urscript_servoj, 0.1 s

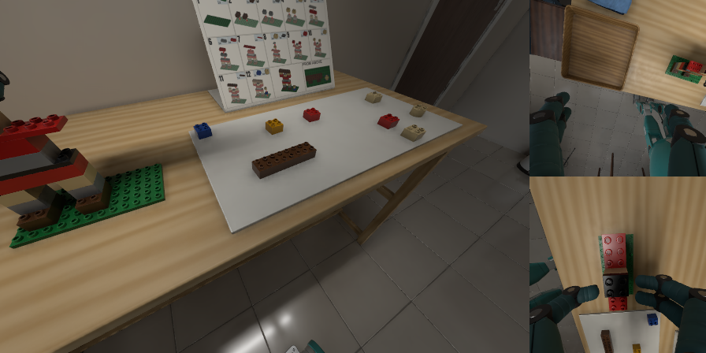R joints 109 20 -83 69 98 -84 85, 492 75 916, -2 -2 -100, 97 -24 -2, 44, tips 0 -31 129, 12 29 130, -12 29 130. L joints 107 94 -68 96 -71 106 -60, 441 400 1125, 0 0 -100, 0 -100 0, 126, tips 0 75 145, 12 -74 147, -12 -74 147. Torso joints 454. Base. Head -39 46. Camera 169 -51 999, 54 -44 -72, -63 -78 0
servoj([1.9052, 0.3544, -1.4541, 1.2112, 1.7123, -1.4584, 1.4853]) # right
rq_move(167) # right
set_thumb([0.000, -0.031, 0.129]) # right
set_index([0.012, 0.029, 0.130]) # right
set_middle([-0.012, 0.029, 0.130]) # right
servoj([1.8618, 1.6331, -1.1900, 1.6674, -1.2464, 1.8463, -1.0519]) # left
rq_move(0) # left
set_thumb([0.000, 0.075, 0.145]) # left
set_index([0.012, -0.074, 0.147]) # left
set_middle([-0.012, -0.074, 0.147]) # left
set_torso([0.454])
set_base([0.000, 0.000, 0.0000])
set_head([-0.6794, 0.7983])

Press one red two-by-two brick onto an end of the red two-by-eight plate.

servoj([1.9169, 0.3595, -1.4448, 1.2127, 1.7206, -1.4724, 1.4850]) # right
rq_move(165) # right
set_thumb([0.000, -0.032, 0.130]) # right
set_index([0.012, 0.030, 0.130]) # right
set_middle([-0.012, 0.030, 0.131]) # right
servoj([1.8609, 1.6328, -1.1903, 1.6677, -1.2464, 1.8458, -1.0519]) # left
set_head([-0.6772, 0.7975])
